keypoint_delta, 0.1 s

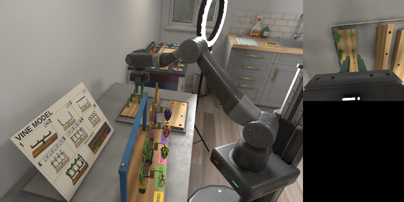R -50 589 1110, 0 100 0, 98 0 -22, 22. Base. Camera 692, 2 51 86, 100 -4 0

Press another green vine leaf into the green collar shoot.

R500503500 B500500500
